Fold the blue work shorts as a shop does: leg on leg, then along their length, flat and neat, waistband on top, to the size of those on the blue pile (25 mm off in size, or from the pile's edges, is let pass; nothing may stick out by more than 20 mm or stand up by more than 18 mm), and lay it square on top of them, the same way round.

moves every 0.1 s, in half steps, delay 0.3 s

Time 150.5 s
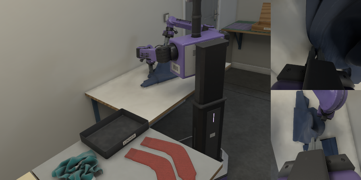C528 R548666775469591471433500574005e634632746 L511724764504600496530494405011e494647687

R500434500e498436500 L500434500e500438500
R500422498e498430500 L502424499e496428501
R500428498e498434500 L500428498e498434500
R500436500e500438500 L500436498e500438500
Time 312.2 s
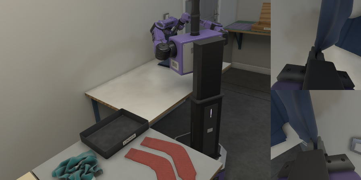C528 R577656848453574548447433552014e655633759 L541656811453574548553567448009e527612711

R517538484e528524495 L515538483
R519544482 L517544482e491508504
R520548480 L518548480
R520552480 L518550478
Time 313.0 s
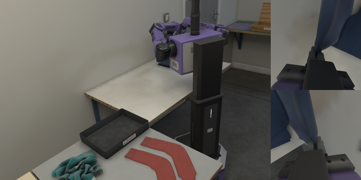C528 R581667844453574548447433552014e663638757 L545667807453574548553567448009e525613712

R533546467 L532544465e505506503
R536542464501500502500e555522473 L534540463501500502500
R537540462 L535540461
R534540463501500502500 L534538463503500503500
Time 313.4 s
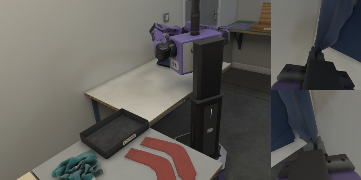C528 R585675840453573549448432551014e669641755 L549675804452573549552568449009e526614712

R534538465501500502500 L531538467
R531536469 L529534468
R528532472501500502500 L526532472
R525530475 L523528475502498500500
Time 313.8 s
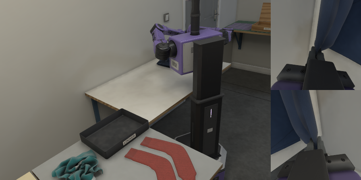C528 R590681834452572550449431551014e677644751 L554682798451572550551570449009e527614712

R520526478 L518524480
R514518485 L512516486
hold
L503504497
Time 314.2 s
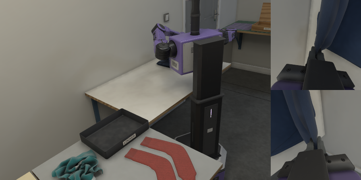C528 R594687830451571550449430550014e683645747 L558687794451571550551570450009e530615712

hold
hold
hold
hold
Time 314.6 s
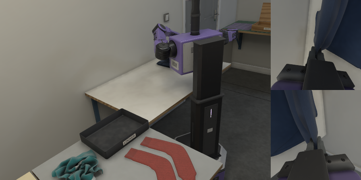C528 R596688829451571550449430550014e685645746 L560689792450571550551570451009e531615712

R506502491502498500500 L506502491e500504502
R514506485 L513506483501500502500
R521512476 L519510474
R526516472501500502500 L524514469e504508501
R529520468 L527520468501500502500e501520504
R529526466503500503500 L527526468503500503500e503524505
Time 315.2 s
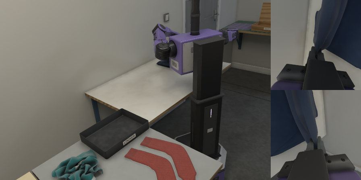C528 R596689828451571550449429549014e687645745 L560689792450571550551570451009e531615713

R527532468503500503500 L527532468e505528505
R526538470503500503500 L526536470503500503500e505534505
R528542470503500503500 L526542470503500503500e502546507
R526546472503500505500 L526546470505500503500e504552507
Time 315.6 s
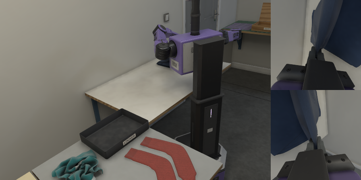C528 R600691824450570551450429549014e692645741 L564691787450570550550571451009e532618713

R525548473503500505500 L526546472505500505500e505558505
R523546473505500505500 L523546473505500505500e507558504
R523544475 L523544475505500505500e507562504
R522544477505500503500e512506485 L521544476e506562500
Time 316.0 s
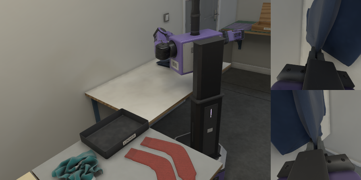C528 R604697819449568552451427547014e696645737 L568697783448568552549573452009e533624714

R520542478e513506483 L520542478503500503500e504564499
R520540480 L520540480e503558495
R518536480 L517536482e503554495
R517532484 L515532483e503544495
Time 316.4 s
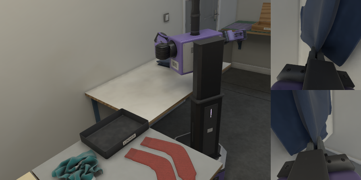C528 R608705815447565554453424546014e699646733 L572706778446565553547576454009e534634715

R511522488 L512522486e501530496
hold
hold
hold
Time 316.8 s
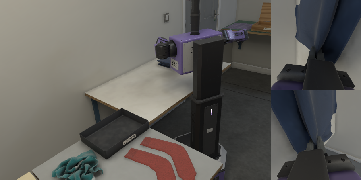C528 R611711812447565555454424545014e701646731 L575711776446565554546576455009e535642714

hold
R503500497 L503500497
R508500494 L506502493
R511502488 L509502488e502508499
R514502487 L512502485e501516496
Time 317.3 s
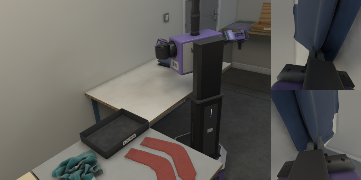C528 R612713811447565555454424545014e701647730 L576713775446564554546576455009e535644714

R512502485 L512502485e499520496
R512502486 L512502486e499520496
hold
hold
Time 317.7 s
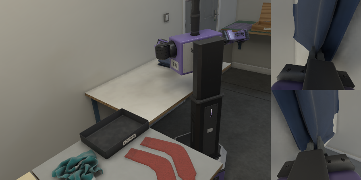C528 R613713810447564555454424545014e702646729 L577713773446564554546576455009e535645714

hold
hold
R498494501500500500514 L498494501500500500515
R495490505 L495490505
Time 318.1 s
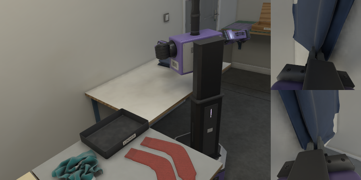C528 R615713808447564555454424545014e703645728 L579714772446564554546577455009e536648713

R497496503 L495490505
R495494505
L497494503
hold
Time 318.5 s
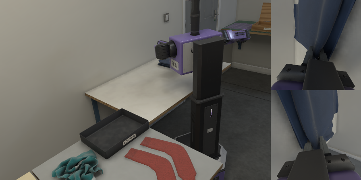C528 R614713809447564555454423545028e703645728 L578713772446564554546577455024e535648713

hold
R500498500
hold
hold
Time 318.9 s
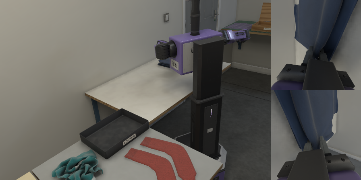C528 R614712809447565555454424545028e703645729 L578712773446564554546576455024e535647713

R495492505500500500524 L495492505500500500523
R492484508 L490484508
R495488505 L492484506
R500494500 L500492500
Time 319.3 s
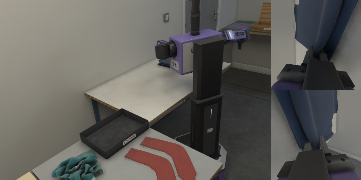C528 R614712809447564555454424545028e703645729 L578712773446564554546577455024e535647713

R511496490 L511496490
R520496478 L520496478
R529498466 L531498469e516508496
R535498461 L536498464
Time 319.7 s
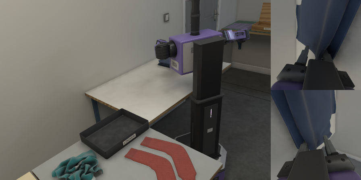C528 R613710810447564555454424545052e702645729 L577710774446564554546576455048e534645714

R537496462 L539498462
R536494466 L536494464
R525496475 L525494473
R514498485
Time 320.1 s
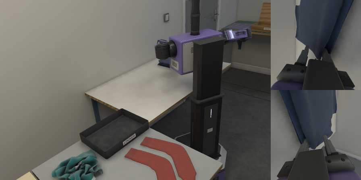C528 R617709806447564555454424545052e705642726 L581709770446564554546577455047e536646713

hold
hold
hold
R500490502497500497492 L498492501497500495492
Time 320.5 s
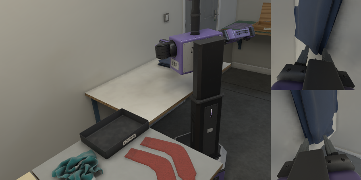C528 R622709802447564555454423545052e708638721 L585709765446564554546577455047e539645713

R499480504491500494500 L495482503492500492500
R497470505486500488492 L493472504487502486492
R496468507482500483492 L490468506484502483500e459488506
R494470509478500480492 L490468508480502480492e455488505
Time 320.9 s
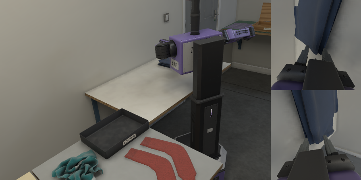C528 R622709801447565555454424545052e708638721 L585709765446564554546576455047e539645713

R495474511477500478492 L488472507477500478500e454496503
R495482511473500475492 L487482509473500475492e454502501
R497492514472500472492 L485492509472500474500e457506499
R494500515470500472492 L485502509470500472493e457512497
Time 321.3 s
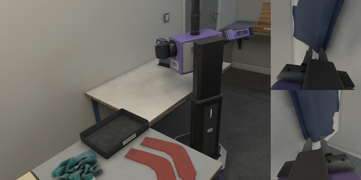C528 R621704803452573549448432551032e707638723 L584704766452573549552568449025e533643714

R494504517469502469492 L483506510471500470500e456518495
R496508517469502469493 L483510510469500469500e460520494
R496512515469500469495 L483512508469500469500e461524490
R496514515469500469500 L484514506469502469500e469524492
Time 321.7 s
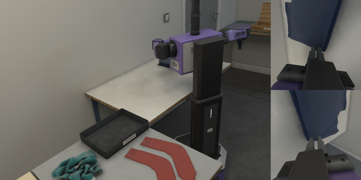C528 R621702805463585537440448560016e703641729 L582702767463585537560552440009e526644714

R496516515471500470500 L486516507471502470500e473526491
R497516514474500473500 L486518505474500473503e481526493
R497516512479500476500 L488518505479500478503
R498510508486500484500 L491512502485500486495
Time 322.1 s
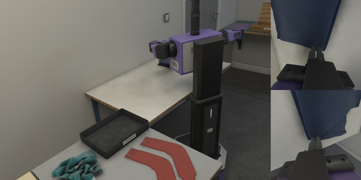C528 R620704807478595522433469568004e694643739 L580704768478595521567530432009e520647713

L496506501
hold
hold
hold
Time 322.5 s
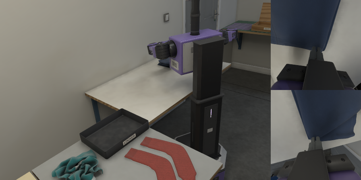C528 R619706809491599509430488571004e684645746 L578706769491599509570512429005e517650712

hold
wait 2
R500522498e499516498 L500520498
R500542498 L500540498
R503554497 L503554497
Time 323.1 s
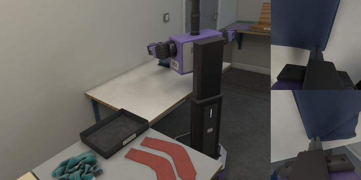C528 R619707810493599508430490571004e683645747 L578707769492599507570511429005e517651712

R503550497 L503550497
R505538495 L505538495
R505526495 L503526495500500500497e503518495
R505518497 L501520494
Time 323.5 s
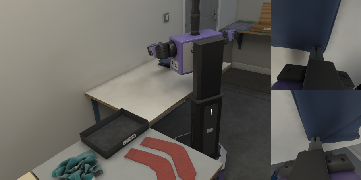C528 R619711809493599508430490571004e683647747 L578711769492599507570511429005e518653711

L500520500500500500507
hold
hold
hold
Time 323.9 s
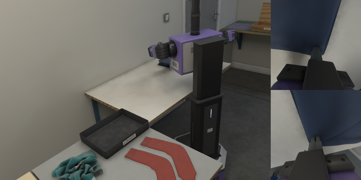C528 R620715809493599508430489571004e683648746 L578715768493599508570511429000e518655711

hold
L500518498
hold
hold
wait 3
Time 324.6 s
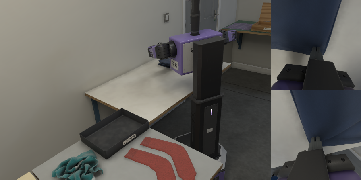C528 R620715809492599508430489571004e683648746 L578715769493599509570511429002e518655711

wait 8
R500486498 L503492503
R494462492 L508468508
R474458479 L526462529e540476512
R456468464 L539468547e571480512
R458500462 L539498541
R474526473 L528526526
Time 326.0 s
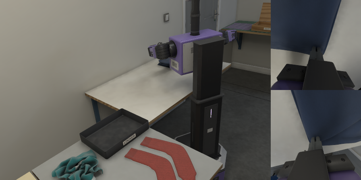C528 R620713808493599508430489571004e684648746 L579713769493599508570511429004e518654711

R491538487e499520496 L516538510
R500534494e501516496 L508534502
hold
R501506496 L501506496
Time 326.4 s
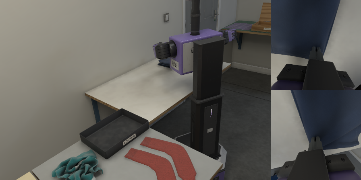C528 R614711803493599508430490571004e683646747 L584711775493599507570510429004e528652712

R497486495 L497482495
R490466491 L493460494
R469462476 L485452488501500496500
R451472458 L478456482504502493500e439494495
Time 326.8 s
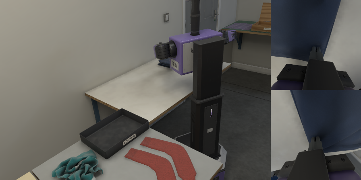C528 R614714803493599508430489571004e683648747 L585714775493599508570511429004e530653712

R451502457 L467466477509502488500e420506490
R469526469 L461474474510502486500e413510484
R487538484 L455478474513502483500e403512477
R500534494 L452480471513502483500e399516468
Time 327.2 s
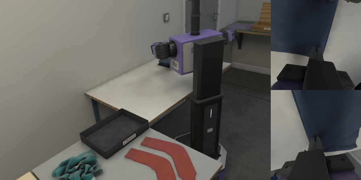C528 R609710799493599508430489571004e682646747 L583708773495599509570510429004e524651713

R503522497 L448482470513502481500
R501508496 L442484467516502479500
R499486496 L438492468516502477500
R492466490e500494500 L435498471516502477500e400532431
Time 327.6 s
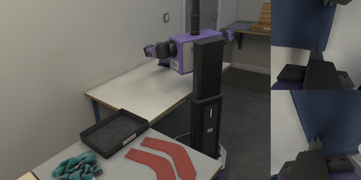C528 R607714796493599508430490571004e681648748 L576704769504599516570509429004e510653709

R466464471e490496506 L433506472517502475500e407538420
R444474453e479502511 L428510473517502475500e411542411
R446502451 L424516474517502475500e417538404
R465526466 L421522478517500475500e425536398
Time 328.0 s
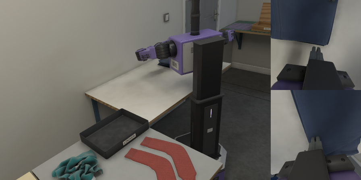C528 R606712795493599508430490571004e681647748 L566703764516595525570507429004e493656701

R488536482 L422528482517500475500
R500534492 L428530484518500478500
R501522494 L432532485518502478500
R502510499 L436532486518502480500
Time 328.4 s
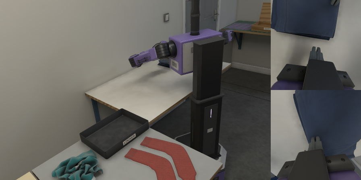C528 R599712788493599508430490571004e679648749 L555705760529590533570504429004e480662686

R504480501 L439536488515500481500e468514415
R508452508 L445538490515500481500e476514424
R523430531 L451542491513500483500e484514434
R537424557 L457542491512500485500
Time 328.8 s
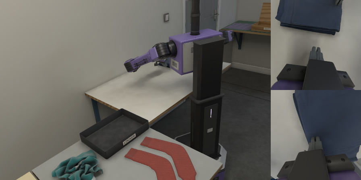C528 R599714788493599508430489571004e678649749 L544710758540582541570502429004e471665671

R547434580 L461540492512500486500
R547452589 L469536494509500488500
R535470571 L478526496
hold
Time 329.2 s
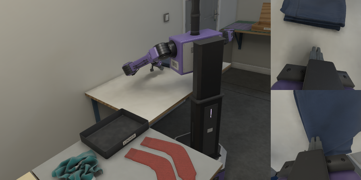C528 R602705793493599508430490571004e680646749 L536716756547575547570501429004e468667660

hold
hold
hold
hold
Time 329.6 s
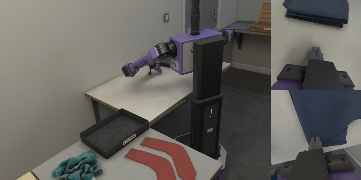C528 R608700803493599507430490571004e679643750 L533720756550571549570500429004e467668655

L500500500500500500540
L500500500500500500540
L500500500500500500540
L500500500500500500540
L500500500500500500540
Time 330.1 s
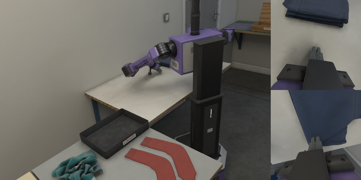C528 R608700803493599508430490571004e679643750 L533720756550571549570500429005e467668655

L500500500500500500540
L500500500500500500540
L500500500500500500540
L500500500500500500533
hold
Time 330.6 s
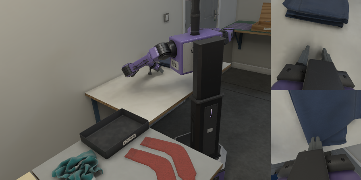C528 R608700803493599508430490571004e679643750 L533720756550571549570500429044e467668655

hold
hold
hold
hold
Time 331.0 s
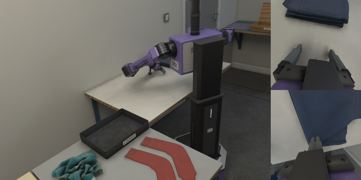C528 R608700803493599508430490571004e679643750 L533720756550571549570500429094e467668655

R497504520501502496532e482512508
R491510543504502491500e460512519
R485516568506502485500
R481522584507500481500
R478522595509500480500
R476524601510500478500e387508531
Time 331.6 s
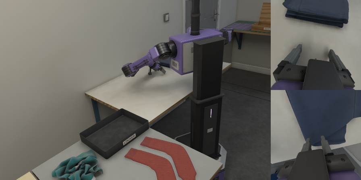C528 R607700806495600508430490571036e677644751 L533720756550571549570500429094e467668655

R477522604512502478500e375508528
R478522600512502478500e369508518
R481520590511502480500
R483516576509500482500
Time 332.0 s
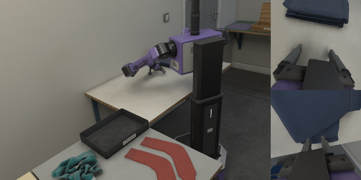C528 R604704822506599512430496571036e663645756 L533720756550571549570500429094e467668655

R489510551507500487500
hold
hold
hold
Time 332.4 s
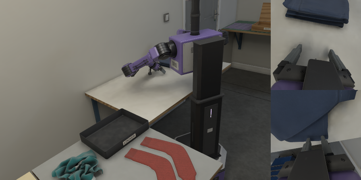C528 R600708836517597516430500571036e642646758 L532720756550571549570500429094e467668655

hold
hold
hold
hold
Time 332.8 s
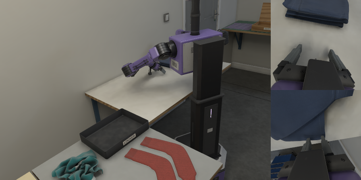C528 R600708838519597518430500571036e635645758 L533720756550571549570500429094e467668655

R498500500
hold
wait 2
R500498500
hold
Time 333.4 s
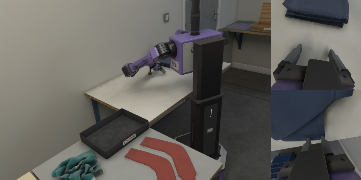C528 R600708838519597518430500571036e635645758 L533720756550571549570500429094e467668655

hold
R502510500
R501518502
R503524503
R505520505
R507516506
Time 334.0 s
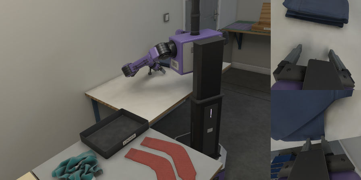C528 R600708838519597518430500571036e635645758 L533720756550571549570500429094e467668655

R507514506
R507514506
R507514506
R507514506
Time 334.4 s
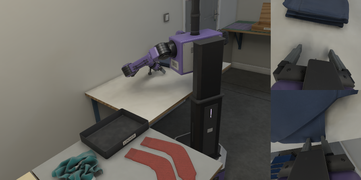C528 R601711839519597518430500571036e633646757 L533720756550571549570500429094e467668655

R505514505
hold
R501506502
hold
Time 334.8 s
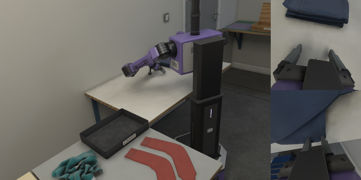C528 R602714840519597518430500571036e631647757 L533720756550571549570500429094e467668655

hold
hold
R500492500
R500478500
